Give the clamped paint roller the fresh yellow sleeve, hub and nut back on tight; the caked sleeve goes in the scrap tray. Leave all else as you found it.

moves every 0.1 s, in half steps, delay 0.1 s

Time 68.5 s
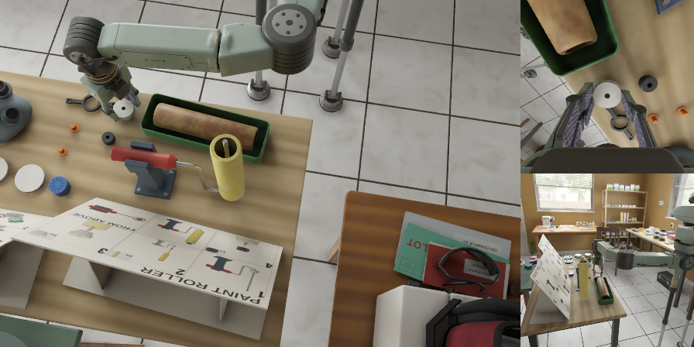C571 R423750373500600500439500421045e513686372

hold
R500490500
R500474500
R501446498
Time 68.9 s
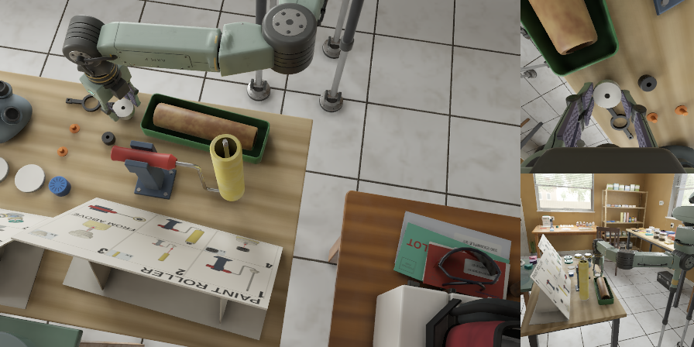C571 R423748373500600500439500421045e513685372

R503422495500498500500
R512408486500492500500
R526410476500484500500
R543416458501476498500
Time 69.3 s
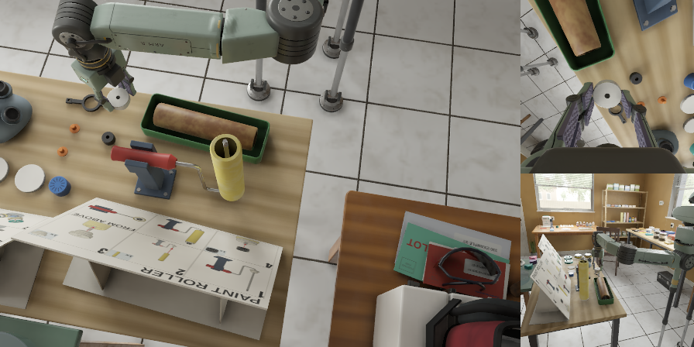C571 R426730370499600500444500417045e516676373

R556424447501470498500
R563430442500468500500
R565436443500468500500
R566436441501468498500
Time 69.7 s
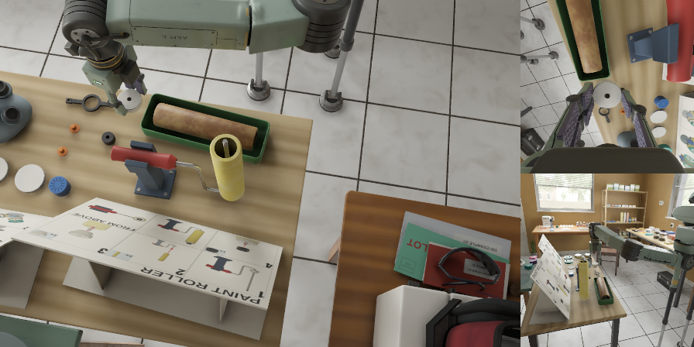C571 R439715358500600500464500407045e527668373

R567434439501468498500
R567436444498468499500
R568436447498468499500
R568434447500468500500
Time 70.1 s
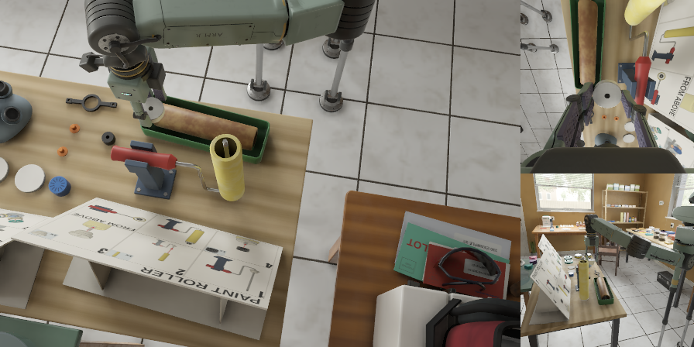C571 R453701346500600500487500401045e536661375

R568432447501468498500
R568428447498468499500
R565428452498468499500
R569426452500468500500
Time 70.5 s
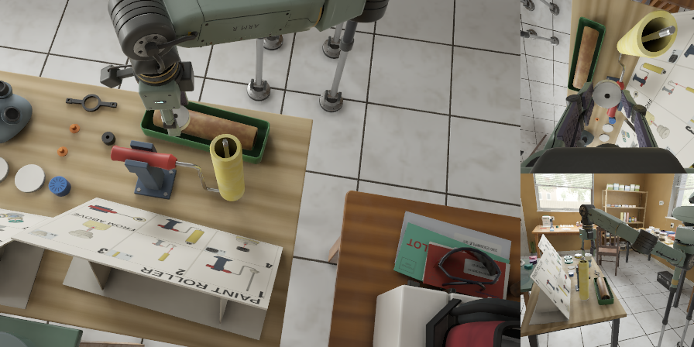C571 R468686335500600500511500401045e541654378

R568428454501468498500
R567436456499468497500
R562448460498472499500
R549476471498478499500
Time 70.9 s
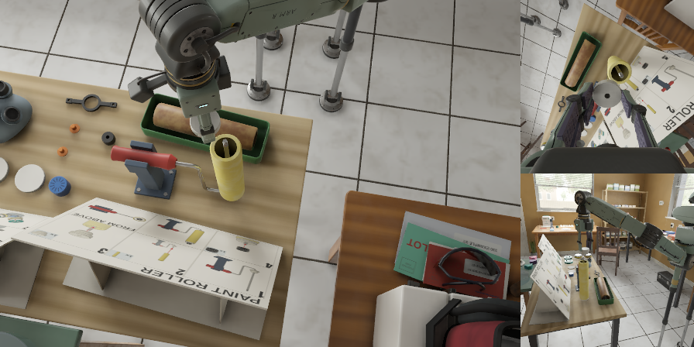C571 R482672326500600500533500406045e543648381

R532504481498484499500
R515518490
R504516498500498500500
R500510500
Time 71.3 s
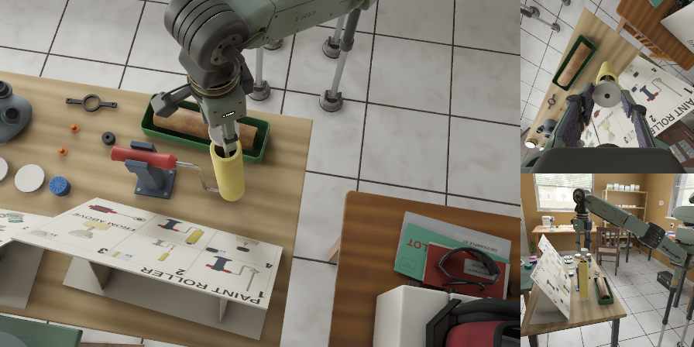C571 R486674324500600500540500408045e545649381

hold
hold
hold
R499504502
R500508500
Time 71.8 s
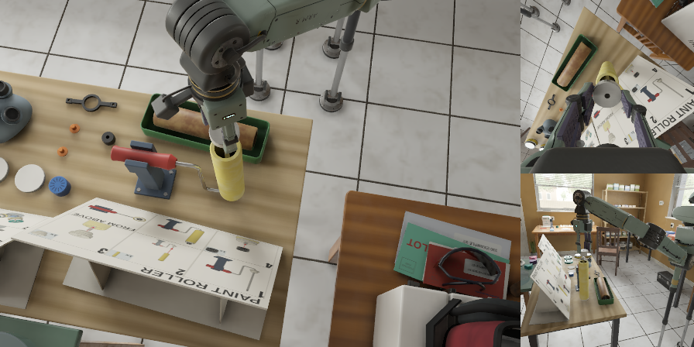C571 R486675324500600500540500408045e546649381

R500514500
R500520500
R500530500
R502540501
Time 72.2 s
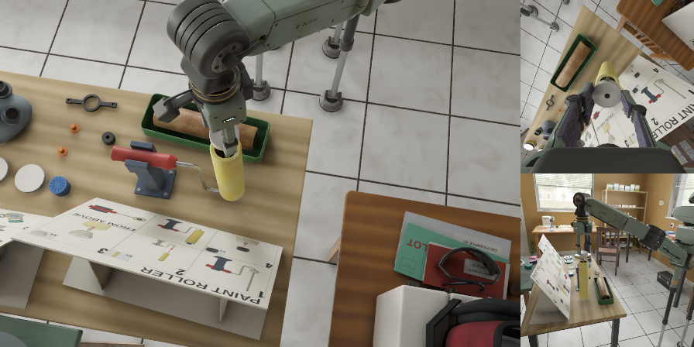C571 R486679323500600499540499408045e548651381

R502542501
R501536503
R499526502
R501518503
